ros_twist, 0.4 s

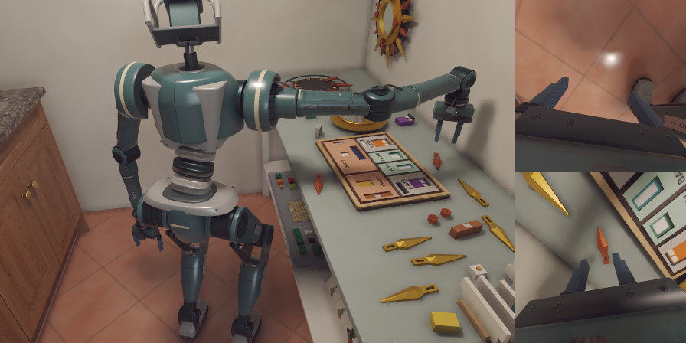R 279 -775 902, 1 -1 -100, 5 100 -1, 44. L 96 375 295, -1 1 -100, 0 -100 -1, 110. Base. Camera -957 -508 1532, 79 26 -56, 28 -96 -4

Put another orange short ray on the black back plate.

right_twist: {linear: {x: 0.006, y: 0.006, z: -0.024}, angular: {x: 0.01, y: 0.00, z: 0.01}}
right_gripper: {position: 0.044}
left_twist: {linear: {x: 0.000, y: 0.000, z: 0.000}, angular: {x: 0.00, y: 0.00, z: 0.00}}
left_gripper: {position: 0.110}
cmd_vel: {linear: {x: 0.000, y: 0.000}, angular: {z: 0.000}}
